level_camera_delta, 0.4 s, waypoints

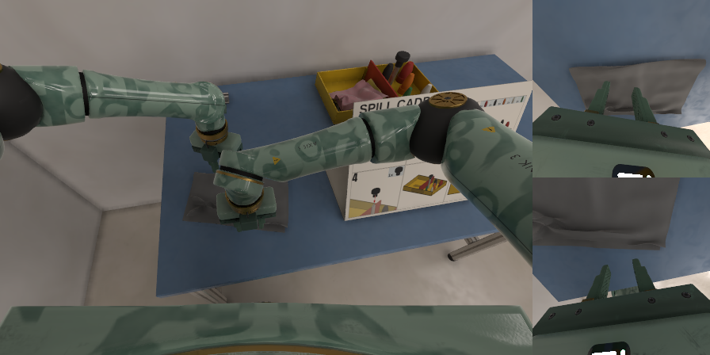R -38 529 211, 1 100 -1, 99 -1 15, 40. L -113 530 366, 4 99 -9, 94 -7 -33, 39. Base. Head 0 57. Camera 595, 0 84 54, 100 0 0

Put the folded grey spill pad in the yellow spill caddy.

R457521520501529500500 L542519504491468511500
